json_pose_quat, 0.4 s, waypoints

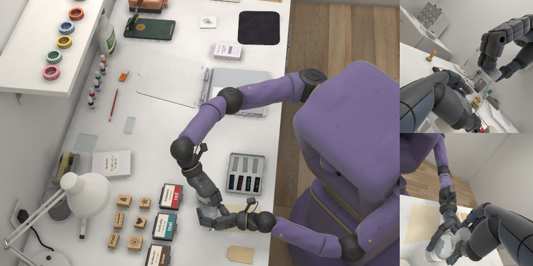R 681 -136 173, 1 0 -100, -6 100 0, 22, tips 17 19 105, 26 57 106, 7 57 106. L 685 -153 92, 14 -99 -9, -99 -14 -1, 42, tips 16 -7 107, 26 -64 106, 7 -64 106. Camera 1205 649 1729, -33 -51 -79, -80 59 -5
{"right": {"position": [0.681, -0.136, 0.173], "rotation": [0.005, -0.032, 0.999, 0.000], "gripper": 0.022, "thumb": [0.017, 0.019, 0.105], "index": [0.026, 0.057, 0.106], "middle": [0.007, 0.057, 0.106]}, "left": {"position": [0.685, -0.153, 0.092], "rotation": [0.441, 0.556, -0.483, 0.513], "gripper": 0.042, "thumb": [0.016, -0.007, 0.107], "index": [0.026, -0.064, 0.106], "middle": [0.007, -0.064, 0.106]}}

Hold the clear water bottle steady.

{"right": {"position": [0.680, -0.136, 0.172], "rotation": [0.003, 0.224, 0.975, 0.000], "gripper": 0.008, "thumb": [0.019, 0.048, 0.095], "index": [0.026, 0.037, 0.097], "middle": [0.007, 0.046, 0.102]}, "left": {"position": [0.685, -0.153, 0.090], "rotation": [0.441, 0.557, -0.483, 0.512], "gripper": 0.027, "thumb": [0.016, -0.029, 0.105], "index": [0.026, -0.042, 0.097], "middle": [0.007, -0.052, 0.103]}}
